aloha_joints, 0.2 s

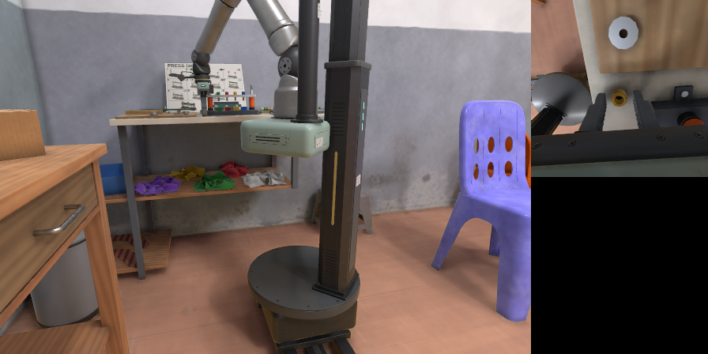R joints 13 29 4 109 -3 43 128, 520 -78 820, -1 0 -100, 71 -70 -1, 36. Torso joints 421. Base. Camera -402 906 876, 51 -82 -26, -85 -52 -1
[0.224, 0.509, 0.078, 1.896, -0.055, 0.745, 2.230, 0.33, 0.421, 0.000, 0.000, 0.000]

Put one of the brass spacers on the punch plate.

[0.222, 0.520, 0.075, 1.899, -0.055, 0.730, 2.230, 0.33, 0.421, 0.000, 0.000, 0.001]
